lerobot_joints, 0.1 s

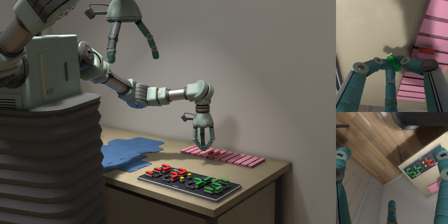R joints 119 23 -78 103 -106 133 129, 383 -65 507, 0 0 -100, 0 100 0, 142, tips 0 -82 147, 71 41 147, -71 41 147. L joints 20 54 -8 82 96 -121 -30, 422 546 73, 0 0 -100, -34 94 0, 5, tips 0 14 145, 4 -7 143, -6 -7 143. Torso joints 457. Base. Camera 898 -1109 590, -35 91 -21, 94 35 -3
{"right_j1.pos": 119.0, "right_j2.pos": 22.7, "right_j3.pos": -77.7, "right_j4.pos": 103.0, "right_j5.pos": -106.4, "right_j6.pos": 132.7, "right_j7.pos": 128.9, "right_grip.pos": 100, "right_thumb_x.pos": 0.0, "right_thumb_y.pos": -81.8, "right_thumb_z.pos": 146.7, "right_index_x.pos": 70.7, "right_index_y.pos": 40.8, "right_index_z.pos": 146.7, "right_middle_x.pos": -70.7, "right_middle_y.pos": 40.8, "right_middle_z.pos": 146.7, "left_j1.pos": 19.7, "left_j2.pos": 54.4, "left_j3.pos": -8.2, "left_j4.pos": 82.0, "left_j5.pos": 96.2, "left_j6.pos": -121.4, "left_j7.pos": -30.1, "left_grip.pos": 4, "left_thumb_x.pos": 0.0, "left_thumb_y.pos": 14.3, "left_thumb_z.pos": 144.7, "left_index_x.pos": 3.8, "left_index_y.pos": -7.2, "left_index_z.pos": 142.7, "left_middle_x.pos": -6.0, "left_middle_y.pos": -6.9, "left_middle_z.pos": 142.5, "t1.pos": 457.3, "forward.pos": 0.0, "left.pos": 0.0, "turn_left.pos": 0.0}

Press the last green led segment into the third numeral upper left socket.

{"right_j1.pos": 119.0, "right_j2.pos": 22.7, "right_j3.pos": -77.7, "right_j4.pos": 103.1, "right_j5.pos": -106.4, "right_j6.pos": 132.7, "right_j7.pos": 128.9, "right_grip.pos": 100, "right_thumb_x.pos": 0.0, "right_thumb_y.pos": -81.8, "right_thumb_z.pos": 146.7, "right_index_x.pos": 70.7, "right_index_y.pos": 40.8, "right_index_z.pos": 146.8, "right_middle_x.pos": -70.7, "right_middle_y.pos": 40.8, "right_middle_z.pos": 146.8, "left_j1.pos": 20.6, "left_j2.pos": 52.4, "left_j3.pos": -11.8, "left_j4.pos": 88.6, "left_j5.pos": 97.8, "left_j6.pos": -124.6, "left_j7.pos": -46.3, "left_grip.pos": 29, "left_thumb_x.pos": 0.0, "left_thumb_y.pos": -20.4, "left_thumb_z.pos": 118.3, "left_index_x.pos": -28.8, "left_index_y.pos": 16.5, "left_index_z.pos": 102.9, "left_middle_x.pos": 27.9, "left_middle_y.pos": 16.5, "left_middle_z.pos": 104.0, "t1.pos": 457.3, "forward.pos": 0.2, "left.pos": 0.0, "turn_left.pos": 0.0}
